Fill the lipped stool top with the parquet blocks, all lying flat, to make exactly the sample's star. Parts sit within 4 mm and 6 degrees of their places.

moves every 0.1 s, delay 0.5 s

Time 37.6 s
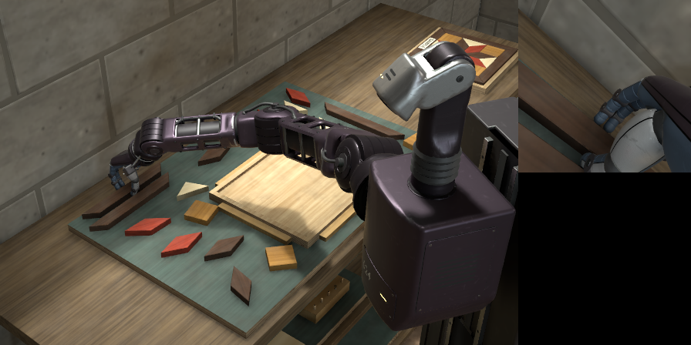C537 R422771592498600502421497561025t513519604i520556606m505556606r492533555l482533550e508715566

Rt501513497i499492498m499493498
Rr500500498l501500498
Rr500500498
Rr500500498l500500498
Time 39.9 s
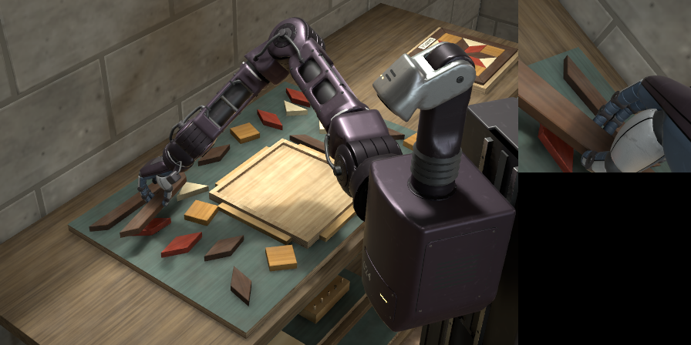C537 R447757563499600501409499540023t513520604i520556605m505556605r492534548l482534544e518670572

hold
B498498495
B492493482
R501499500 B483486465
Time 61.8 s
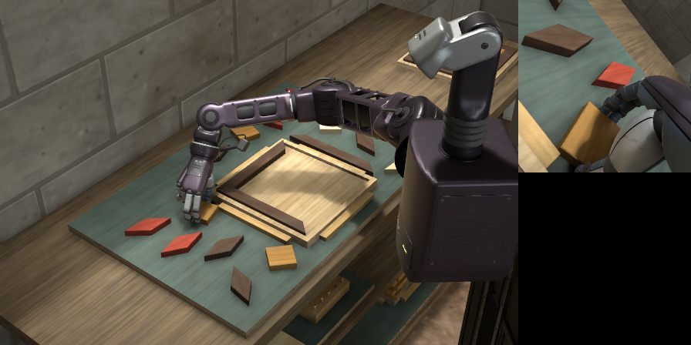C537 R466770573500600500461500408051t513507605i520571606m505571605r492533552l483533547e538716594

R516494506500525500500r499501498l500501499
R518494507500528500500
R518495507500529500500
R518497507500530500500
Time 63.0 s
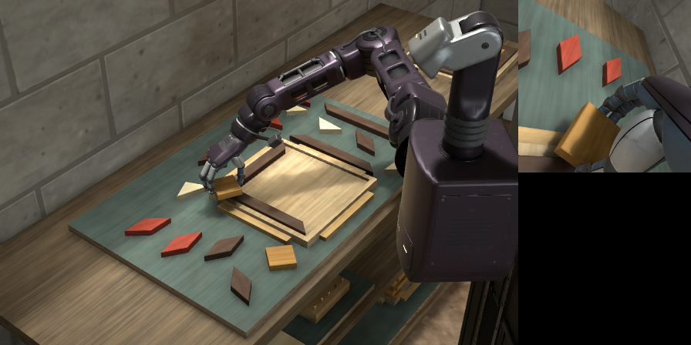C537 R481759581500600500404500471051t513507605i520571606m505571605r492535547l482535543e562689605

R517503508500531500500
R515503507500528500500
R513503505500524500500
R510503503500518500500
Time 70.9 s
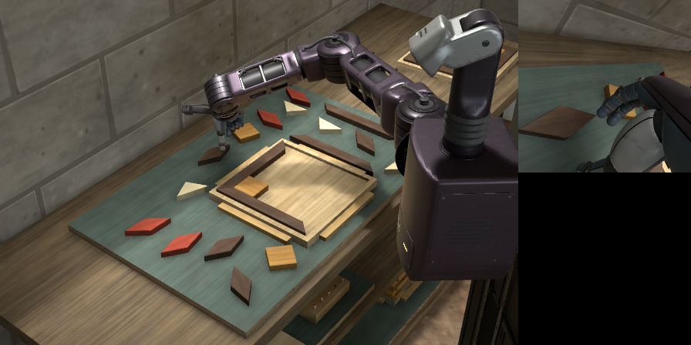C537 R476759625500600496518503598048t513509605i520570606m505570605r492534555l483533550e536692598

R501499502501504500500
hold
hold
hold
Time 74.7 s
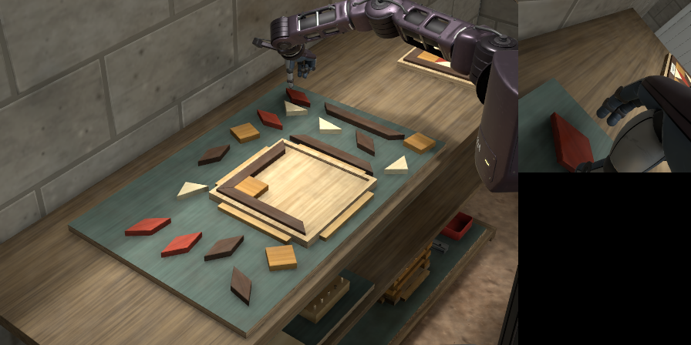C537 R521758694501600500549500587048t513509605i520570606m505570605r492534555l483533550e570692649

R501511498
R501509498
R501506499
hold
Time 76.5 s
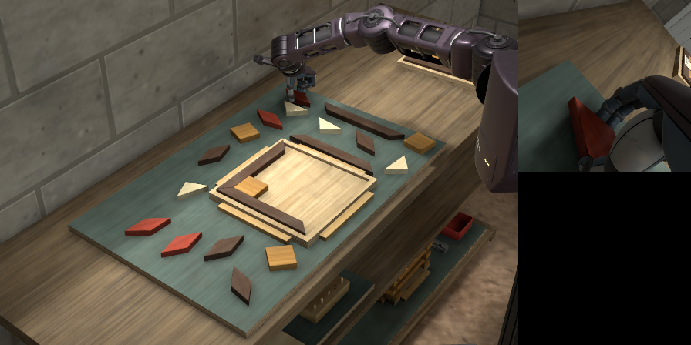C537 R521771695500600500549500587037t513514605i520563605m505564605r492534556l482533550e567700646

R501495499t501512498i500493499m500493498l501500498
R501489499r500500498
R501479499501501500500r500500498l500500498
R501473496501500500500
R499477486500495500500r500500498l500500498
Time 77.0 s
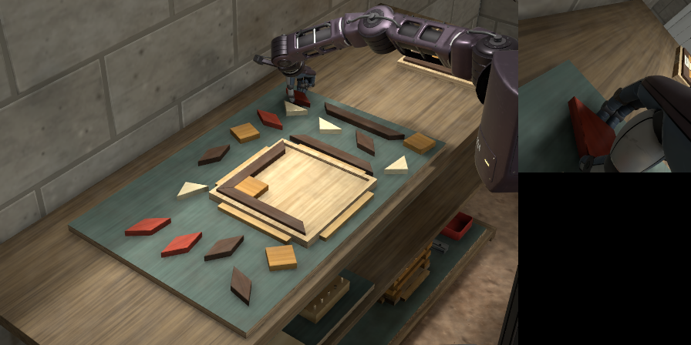C537 R521771695500600500549500587035t513516604i520563605m505564605r492534553l482533548e567700646

R498484474500490500500
R495489459500485500500
R494491449500482500500r500501498l500501499
R494492443500480500500e504475501
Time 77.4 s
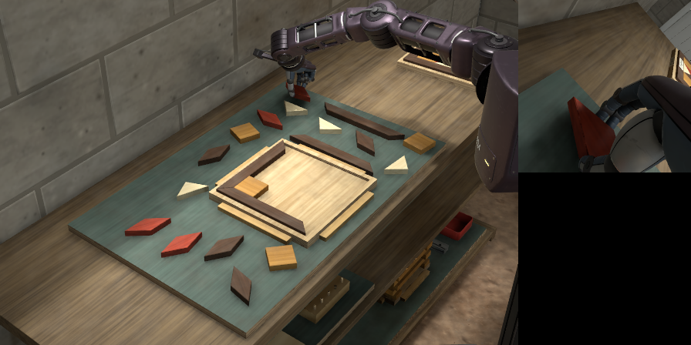C537 R521765695500600501550499587035t513515604i520563605m505563605r492533551l483533546e568697647

R495494442499479500500e500477498
R494495442499479499500e495484495
R493496442499479499500e491490493
R493497442500479499500e487491490
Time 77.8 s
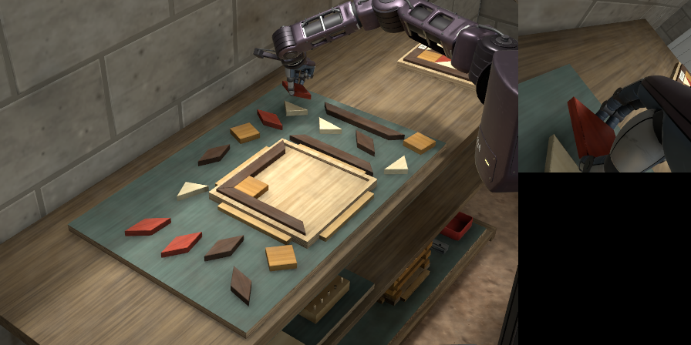C537 R519759679500600501532499595035t513515604i520563605m505563605r492533549l482533544e575687653

R493498443500479500500e486493489
R493499443499479500500e484495487
R494500443499480500500e482496485
R494501443500480500500e480495482
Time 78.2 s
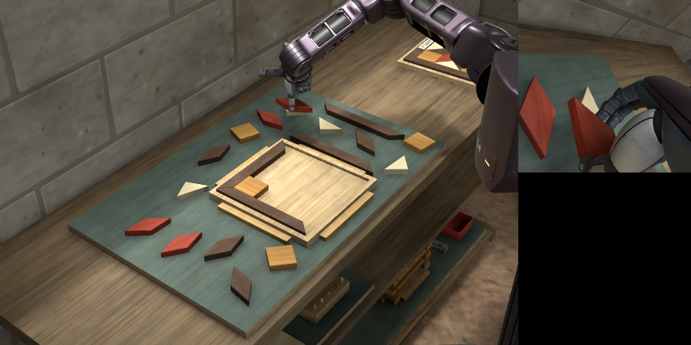C537 R517756656500600501502499600035t513515604i520563605m505563605r492534548l482534544e573680651

R493502443500479500500e478497479
R493503444499479499500e477499476
R494504445499479499500e479500477
R494505444499479500500e478501473
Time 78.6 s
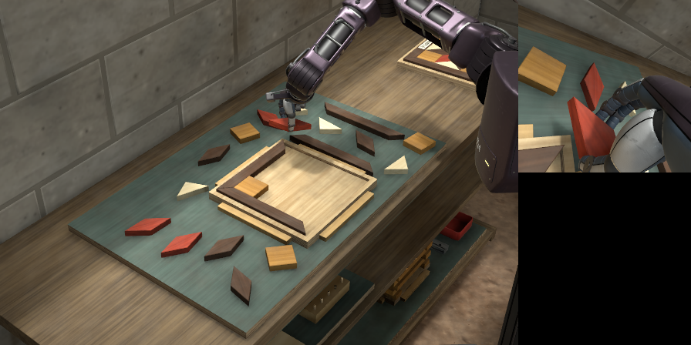C537 R514756635500600501476499597035t513515604i520563605m505563605r492534548l482534544e568678647

R494506444500480500500e478502471
R494506452500483500500e481503472
R495506459499485500500
R497505472499490501500
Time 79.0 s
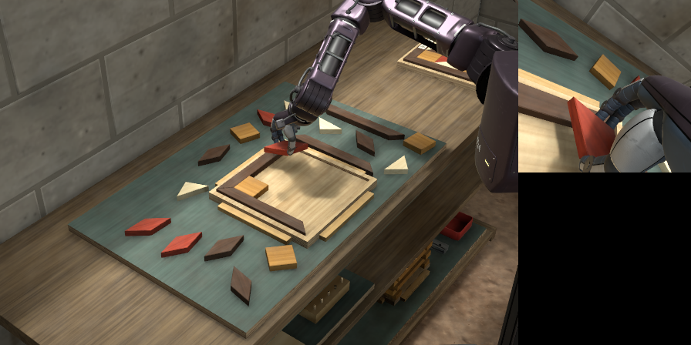C537 R511758609500600501445500584035t513515604i520563605m505563605r492534548l482534544e557676635

R499505482500493501500
R500503491
hold
hold
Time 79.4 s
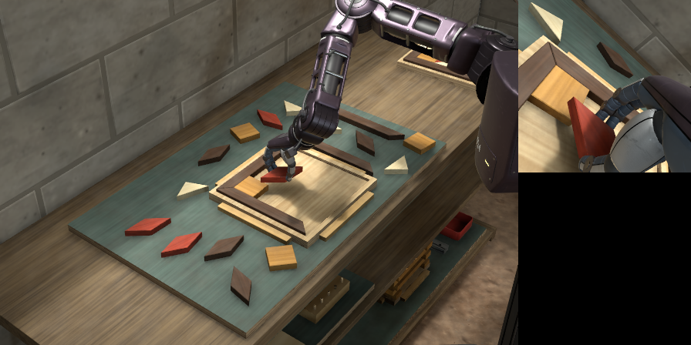C537 R509760589500600501426500567035t513515604i520563605m505563605r492534548l482534544e549677624

hold
hold
R502505499499500499500
R503510499t502512498m499494499r500501499l500501499
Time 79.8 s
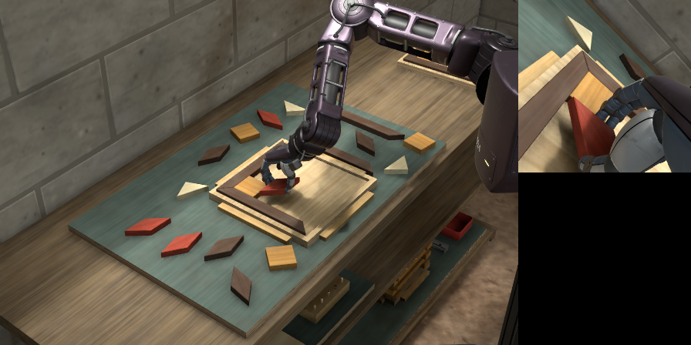C537 R508762584500600501422499562035t513515604i520563605m505563605r492534548l482534544e547679621

R503512500
R501510499
R500507498
R500504497r499501500
R500502498
hold
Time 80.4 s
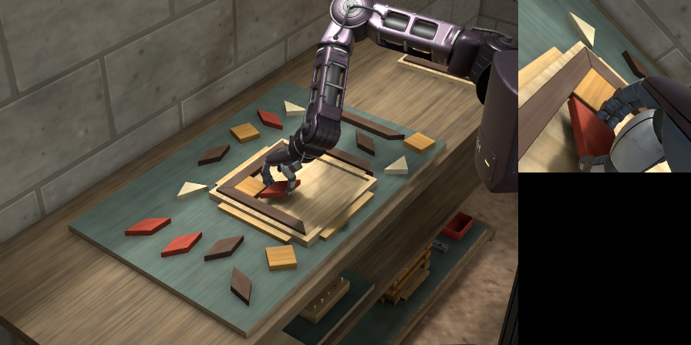C537 R509765584501600500422501562035t513515604i520563605m505563605r492535547l482534543e547681621

R500500499
hold
hold
hold
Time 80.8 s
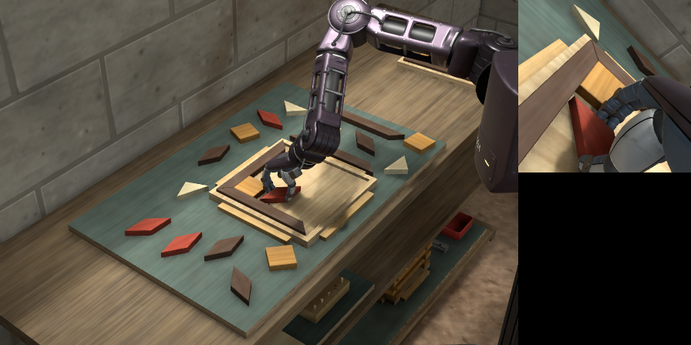C537 R509768584501600500422501562035t514515604i520563605m505563605r492535547l482535543e546683620

hold
Rt500509499i500496500m500496499
Rt500503500i500498500m500499500
Rt500499500i500501500m500501500
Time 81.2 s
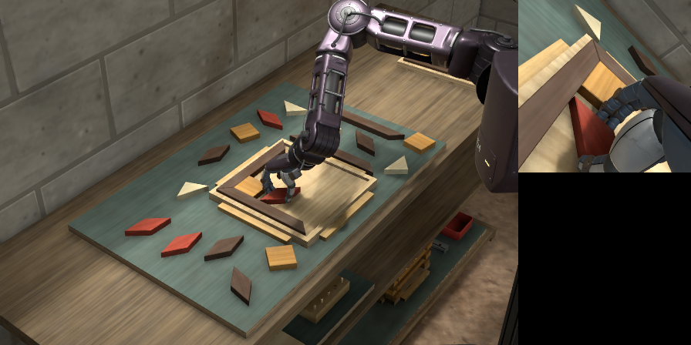C537 R508768584501600500422501562035t514514605i520563605m505562605r491536547l482535543e546683620

Rt500497500i500503500m500503500
Rt500497500i500504500m500504500
Rm500504500
Rm500504500
Rm500505501
R500498499
R500493499m500506501
R502488498m500505500e502489502
R513489492498500498500m500501500r500499502l500499502e502490502
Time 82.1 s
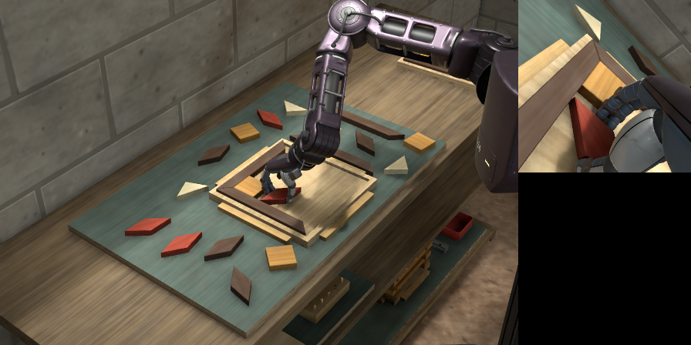C537 R508768584501600500422501562041t514511605i520567605m505564605r491536547l482535543e546683620

R524493485497500497500t499500500m500499500r500499503l500499505e500494498
R529497482497500496500i500501500l500500504e498495494
R527501482497500495500m501499500r500499505l500500502e496491488
R517506489l500500501e496496489
R506509496r500499504l500500501
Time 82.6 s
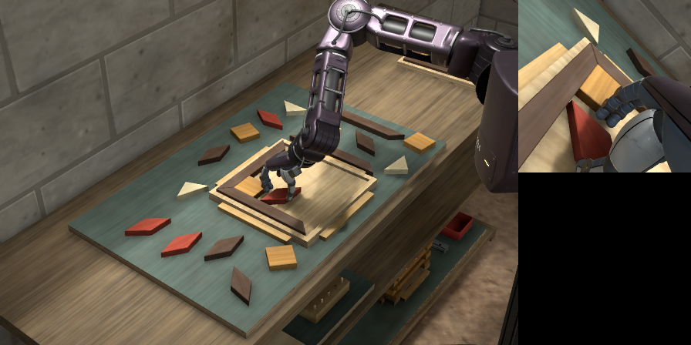C537 R508766583501600500422501562044t514511605i520567605m505569606r491536547l482535543e546681620

R497507503
R492503507r500500502l501500501
R490502508
R491502506m500504500
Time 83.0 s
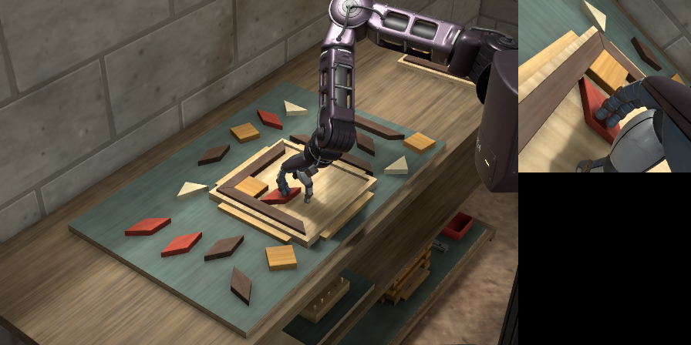C537 R520764576507600495422508562044t513511605i520568605m505568606r491534552l481534547e545678616

R493502504l500500501
R495502503m500505501
Rm500505501
Rm500506502l500499501
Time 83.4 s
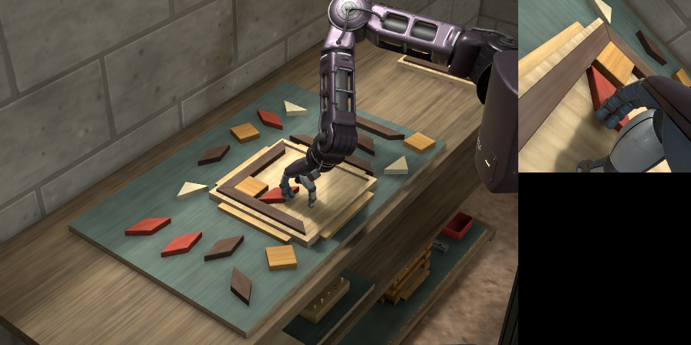C537 R519766577507600495422509562043t513511605i520568605m506565605r491533555l481534548e545679617

R501501498m500507502
R504500496
R504495496m500507501l501500500
R503490497
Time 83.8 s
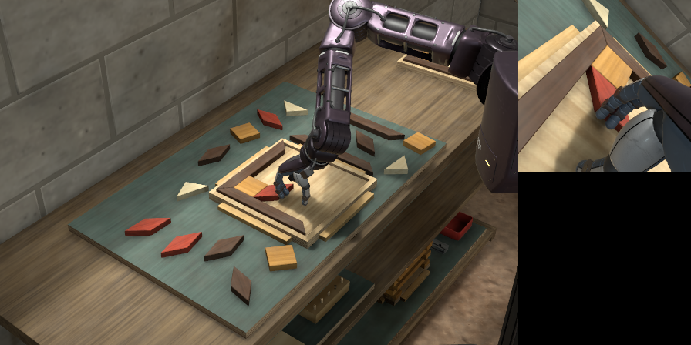C537 R516766579507600495422508562043t513511605i520567605m505565604r491534556l482534549e546679618

Rm500499500
R501496499m500496499
hold
hold
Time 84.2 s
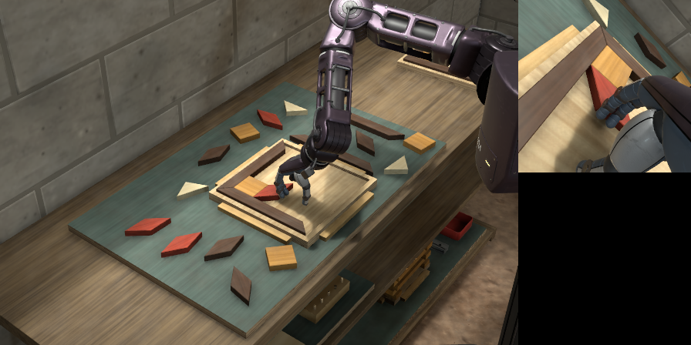C537 R517766579507600495422508562045t513511605i520568605m505569606r491534556l481533550e546679618

R495493487500496500500t500498500i500502500m500501500e497494491
R489488474500493501500m500501500e494490482
R483486460501489502500e490493470
R479488451501487502500e489496464
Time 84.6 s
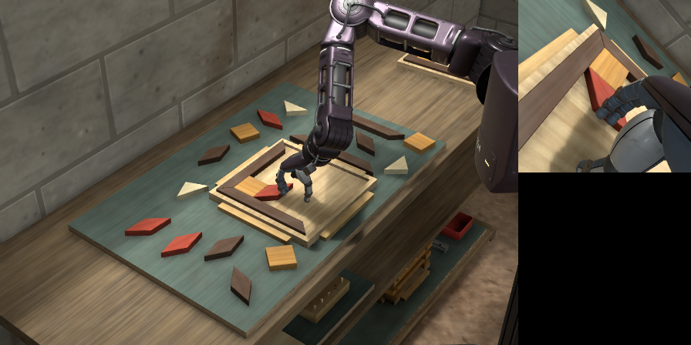C537 R517764578507600495422509562046t513511605i520568605m505571606r491534556l482533550e546677618

R476491446501485502500e489500460
R475494446501485502500e491502460
R476497446500485503500e492508459
R476500446500485503500e493517463
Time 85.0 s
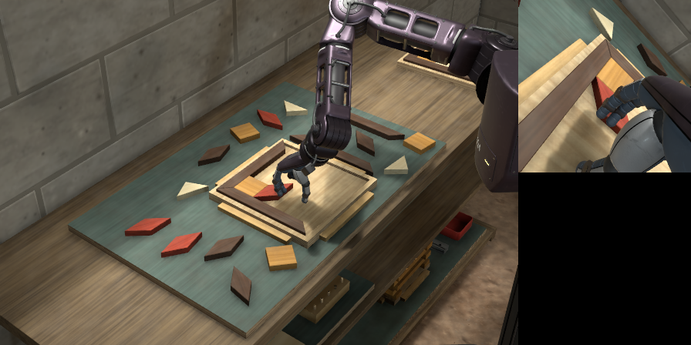C537 R514761572507600495418508557047t513509605i520569605m505570605r491534556l482533550e544675611

R476503446500485503500e495523466
R477506448500485503500e497528468
R480508455500487503500e499530472
R484508463500490502500
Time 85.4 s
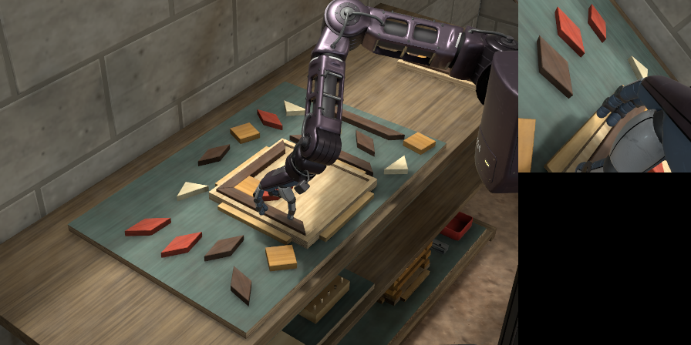C537 R505758553505600498409506541048t513509605i520570605m505570605r491534556l482533550e541675599

R488508473500492502500
R493508483500495502500e502518488
R497505493e501513497
Re500508501
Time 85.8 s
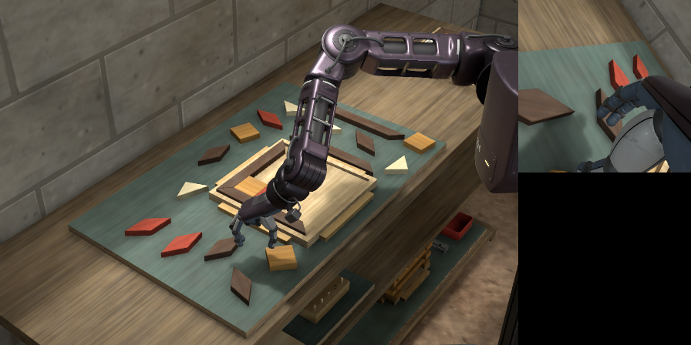C537 R494759528502600499402502518048t513509605i520570605m505570605r491534556l482533550e539686581

R500500500
hold
R501501499
R501508500
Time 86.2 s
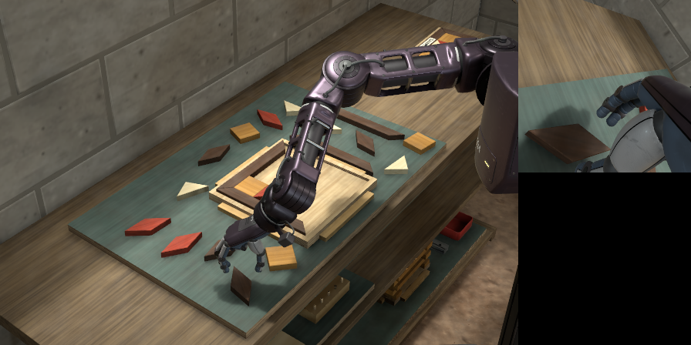C537 R490762518501600500400501508048t513509605i520570605m505570605r491534556l482533550e539693574

R500516500e502518501
R500518500e502522500
R500514500e503517502
R501509500e502512501
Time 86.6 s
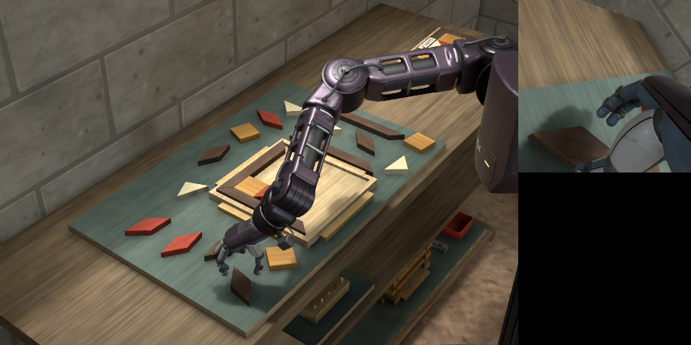C537 R489763518500600500400500508048t513509605i520570605m505570605r491534556l482533550e539694575

R501506500e502509502
hold
hold
hold
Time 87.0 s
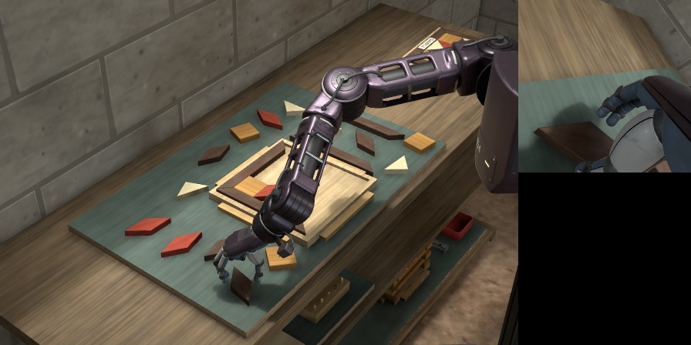C537 R489768518500600500400500508048t513509605i520570605m505570605r491534556l482533550e540700574

Rt500506500i500494500m500494500
Rt500503500i499499500m500499500
Rt500507499i499497499m500497499r500500499l500500499
Rt500504500i500495500m500495500r501500500l500500501
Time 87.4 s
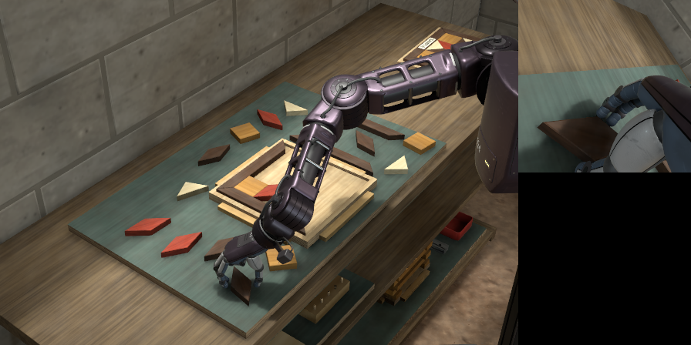C537 R489771518500600500400500508048t513509605i520570605m505570605r491534556l482533550e541704575

Rt500504500i500495500m500495500r501500500
Rt500499500i500496500m500499500l500500501
Rt500503500i499500500r499500500
Rt500509498i500498499m500498499r499500498l500500498
Rt501514498i500496500m500495499
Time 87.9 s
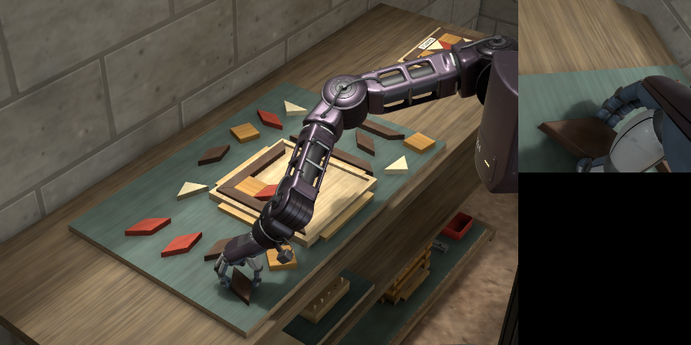C537 R489771518500600500400500508041t513513605i520567605m505567605r491534556l482533550e541704575

Rt501512498i500495499r500500497l501500498
R501499499i499493499m500493499l501500498
R501495499r500500498
R501490499r500500498l500500498
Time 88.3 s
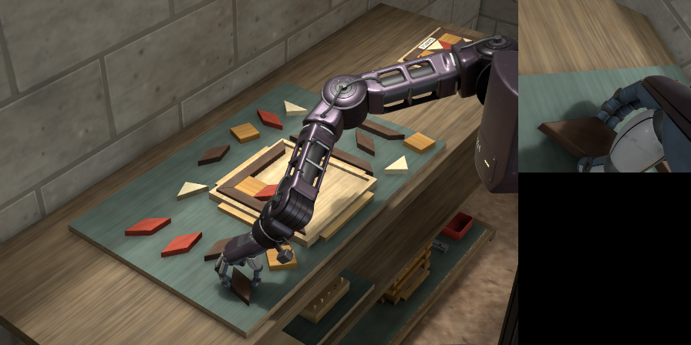C537 R489771518500600500400500508037t513514605i519564605m505565605r492534555l482533550e541704575

R501480500t500511498r500500498l500500498
R502473502500499500500
R504477512500495500500r500500498l500501498
R506484524500492500500
